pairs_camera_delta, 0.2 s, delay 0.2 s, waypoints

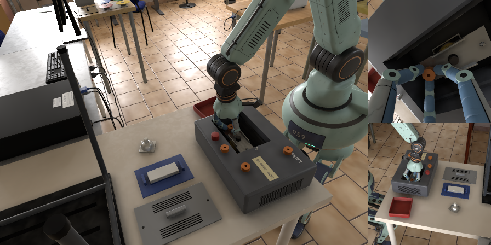R 164 14 865, 22 63 75, -63 68 -38, 21, tips 0 -20 147, 15 9 147, -15 9 147. Base. Camera 664, -9 -75 -65

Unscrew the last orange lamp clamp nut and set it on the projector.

position x=+0 y=+0 z=+0 rotation rx=-3.5 ry=-29.1 rz=-25.1 grip=-16 thumb thumb_x=+0 thumb_y=+14 thumb_z=-5 index index_x=-15 index_y=-7 index_z=-8 middle middle_x=+16 middle_y=-9 middle_z=-9 | base forward=+0 left=+0 turn_left=+0.0
